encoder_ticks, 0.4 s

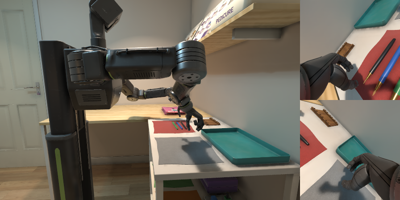R joints 93 15 -115 104 51 -68 99, 498 19 66, -7 -1 -100, 100 7 -7, 33, tips 13 17 104, 20 62 105, 6 62 105, -8 33 55, -18 33 50. L joints 21 56 -22 99 56 -61 5, 533 343 46, 0 0 -100, -96 28 0, 32, tips 13 -17 105, 20 -62 105, 5 -62 105, -8 -34 55, -18 -33 50. Torso joints 682. Base. Camera 249 -677 328, 4 99 -15, 100 -4 -2
3111,2220,744,3226,2631,1280,3176,33,13,17,104,20,62,105,6,62,105,-8,33,55,-18,33,50,2284,2682,1801,3180,2687,1359,2099,32,13,-17,105,20,-62,105,5,-62,105,-8,-34,55,-18,-33,50,682,0,0,2048

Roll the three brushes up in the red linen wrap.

3072,2057,747,3021,2635,1410,3022,33,13,16,105,20,62,105,6,63,105,-8,33,55,-18,33,49,2286,2684,1802,3183,2689,1355,2102,32,13,-17,105,20,-61,106,5,-61,105,-8,-34,56,-18,-33,51,679,0,0,2048
